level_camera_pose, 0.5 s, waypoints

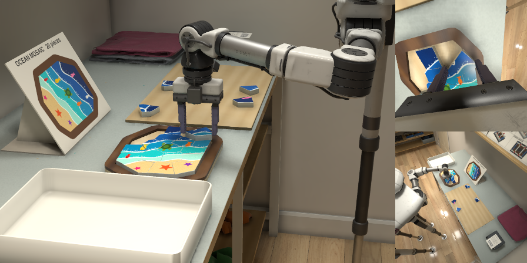R -6 576 1463, 0 100 -1, 97 -1 -22, 65. Base. Camera 626, -1 37 93, 100 2 0
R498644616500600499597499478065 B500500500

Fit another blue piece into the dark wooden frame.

R498645615500600499597499478059
